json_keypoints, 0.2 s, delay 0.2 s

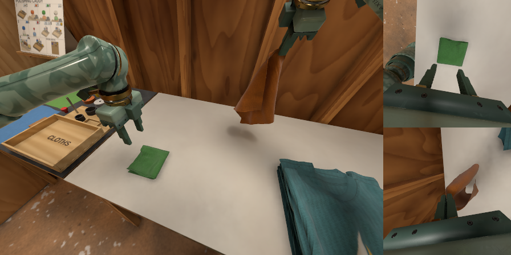R 627 -270 1204, 47 -16 -87, -86 13 -49, 3. L 471 178 1009, 0 0 -100, 94 -34 0, 49. Base. Head 0 43. Camera 179 0 1307, 73 0 -68, 0 -100 0
{"right": {"points": [570.4, -251.3, 1308.4, 636.8, -272.0, 1209.9, 617.4, -269.0, 1198.8]}, "left": {"points": [470.1, 177.9, 1129.1, 503.3, 166.0, 1009.3, 438.0, 189.4, 1009.0]}, "base": [0.0, 0.0, 0.000], "head": [-0.001, 0.748]}

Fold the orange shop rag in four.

{"right": {"points": [571.3, -240.7, 1309.8, 635.5, -264.0, 1210.6, 618.4, -260.6, 1200.8]}, "left": {"points": [466.7, 169.8, 1132.1, 504.7, 152.8, 1014.8, 440.8, 170.1, 1010.3]}, "base": [0.0, 0.1, 0.000]}
